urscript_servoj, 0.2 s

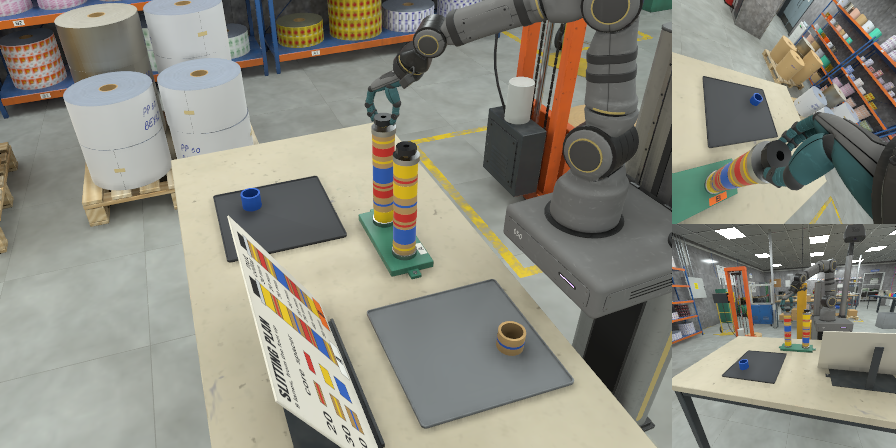R joints 69 -1 22 114 -11 31 18, 353 -319 1072, 0 2 -100, 54 -84 -2, 32, tips 13 17 104, 18 62 106, 3 62 106. Torso joints 570. Base. Camera 824 749 1646, -25 -77 -59, -94 35 -5
servoj([1.2036, -0.0133, 0.3869, 1.9905, -0.1880, 0.5482, 0.3163])
rq_move(152)
set_thumb([0.013, 0.017, 0.104])
set_index([0.018, 0.062, 0.106])
set_middle([0.003, 0.062, 0.106])
set_torso([0.570])
set_base([0.000, 0.000, 0.0000])

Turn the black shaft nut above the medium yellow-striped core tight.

servoj([1.1091, 0.0618, 0.4527, 1.9175, -0.6845, 0.8201, 1.2109])
rq_move(199)
set_thumb([0.016, 0.039, 0.098])
set_index([0.017, 0.047, 0.102])
set_middle([0.004, 0.052, 0.103])
